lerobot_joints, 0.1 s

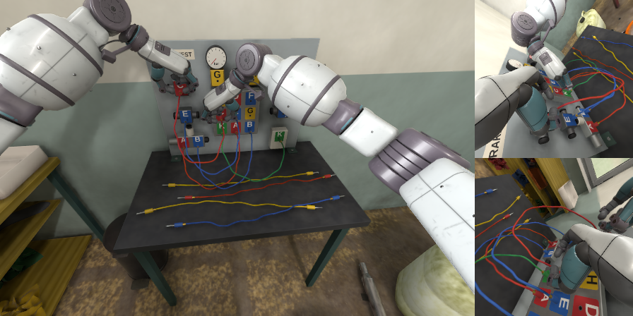R joints 111 23 -61 79 81 -71 -55, 902 28 227, 42 -4 -91, -8 99 -8, 11, tips 23 36 134, 26 81 136, 9 54 93. L joints 112 37 -51 82 88 -78 -55, 899 162 337, 42 3 -91, -7 100 0, 11, tips 24 -36 134, 26 -80 135, 9 -54 93. Torso joints 314. Base. Head -3 38. Camera 255 -4 557, 79 -3 -62, -4 -100 0
{"right_j1.pos": 110.7, "right_j2.pos": 23.3, "right_j3.pos": -61.3, "right_j4.pos": 78.7, "right_j5.pos": 81.5, "right_j6.pos": -70.8, "right_j7.pos": -54.6, "right_grip.pos": 9, "right_thumb_x.pos": 23.4, "right_thumb_y.pos": 36.1, "right_thumb_z.pos": 133.7, "right_index_x.pos": 25.8, "right_index_y.pos": 80.8, "right_index_z.pos": 135.7, "right_middle_x.pos": 8.8, "right_middle_y.pos": 54.0, "right_middle_z.pos": 93.0, "left_j1.pos": 112.4, "left_j2.pos": 37.1, "left_j3.pos": -50.6, "left_j4.pos": 81.8, "left_j5.pos": 87.8, "left_j6.pos": -78.3, "left_j7.pos": -55.0, "left_grip.pos": 9, "left_thumb_x.pos": 24.2, "left_thumb_y.pos": -36.2, "left_thumb_z.pos": 133.5, "left_index_x.pos": 25.9, "left_index_y.pos": -80.4, "left_index_z.pos": 135.1, "left_middle_x.pos": 8.7, "left_middle_y.pos": -54.4, "left_middle_z.pos": 92.7, "t1.pos": 314.4, "forward.pos": 0.0, "left.pos": 0.0, "turn_left.pos": 0.0, "pan.pos": -2.5, "tilt.pos": 38.1}

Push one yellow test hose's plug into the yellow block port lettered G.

{"right_j1.pos": 109.4, "right_j2.pos": 28.2, "right_j3.pos": -61.0, "right_j4.pos": 88.8, "right_j5.pos": 80.2, "right_j6.pos": -71.1, "right_j7.pos": -46.8, "right_grip.pos": 8, "right_thumb_x.pos": 24.4, "right_thumb_y.pos": 37.1, "right_thumb_z.pos": 133.7, "right_index_x.pos": 25.5, "right_index_y.pos": 80.2, "right_index_z.pos": 135.7, "right_middle_x.pos": 8.8, "right_middle_y.pos": 54.0, "right_middle_z.pos": 93.4, "left_j1.pos": 111.5, "left_j2.pos": 41.1, "left_j3.pos": -50.2, "left_j4.pos": 90.5, "left_j5.pos": 88.0, "left_j6.pos": -78.2, "left_j7.pos": -48.8, "left_grip.pos": 9, "left_thumb_x.pos": 24.4, "left_thumb_y.pos": -36.4, "left_thumb_z.pos": 133.3, "left_index_x.pos": 26.0, "left_index_y.pos": -79.9, "left_index_z.pos": 135.0, "left_middle_x.pos": 9.0, "left_middle_y.pos": -54.2, "left_middle_z.pos": 92.8, "t1.pos": 314.3, "forward.pos": 0.0, "left.pos": 0.0, "turn_left.pos": 0.0, "pan.pos": -2.5, "tilt.pos": 38.1}
